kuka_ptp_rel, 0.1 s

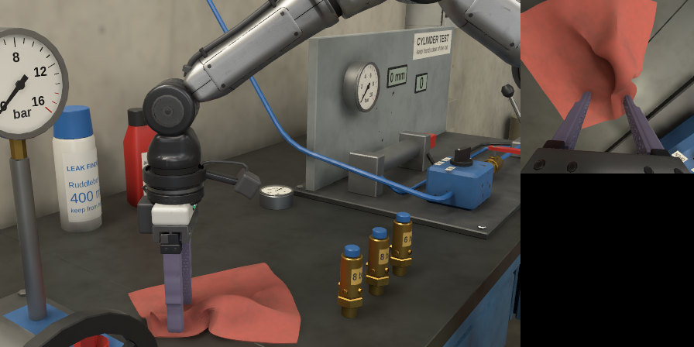R joints -38 32 16 77 0 55 2, 405 312 15, 0 0 -100, -59 81 0, 54. Camera -49 746 361, 59 -76 -28, -79 -61 0

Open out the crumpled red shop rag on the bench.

PTP_REL {A1 0.04, A2 -0.39, A3 -0.39, A4 -0.16, A5 0.00, A6 0.94, A7 -0.04}
GRIP(53.7)
